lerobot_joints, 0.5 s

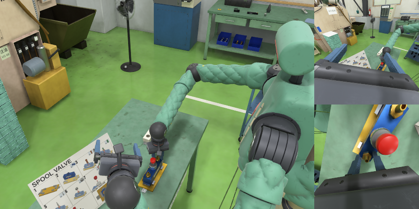R joints 69 25 -98 113 -114 82 -41, 571 64 80, 0 0 -100, 73 68 0, 35. L joints 3 46 41 131 -71 75 -37, 533 458 567, 59 -78 -19, -80 -54 -27, 110. Torso joints 827. Base. Camera 174 921 1169, 34 -72 -60, -90 -43 1
{"right_j1.pos": 69.5, "right_j2.pos": 24.5, "right_j3.pos": -98.4, "right_j4.pos": 113.0, "right_j5.pos": -114.4, "right_j6.pos": 82.0, "right_j7.pos": -41.5, "right_grip.pos": 32, "left_j1.pos": 2.8, "left_j2.pos": 45.9, "left_j3.pos": 40.9, "left_j4.pos": 130.9, "left_j5.pos": -70.6, "left_j6.pos": 75.0, "left_j7.pos": -37.5, "left_grip.pos": 100, "t1.pos": 827.4, "forward.pos": 0.0, "left.pos": 0.0, "turn_left.pos": 0.0}

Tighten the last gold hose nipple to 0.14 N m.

{"right_j1.pos": 76.6, "right_j2.pos": 23.2, "right_j3.pos": -106.3, "right_j4.pos": 113.2, "right_j5.pos": -111.0, "right_j6.pos": 75.2, "right_j7.pos": -99.7, "right_grip.pos": 32, "left_j1.pos": 2.8, "left_j2.pos": 46.0, "left_j3.pos": 40.9, "left_j4.pos": 131.0, "left_j5.pos": -70.6, "left_j6.pos": 75.0, "left_j7.pos": -37.4, "left_grip.pos": 100, "t1.pos": 827.1, "forward.pos": 0.0, "left.pos": 0.0, "turn_left.pos": 0.0}
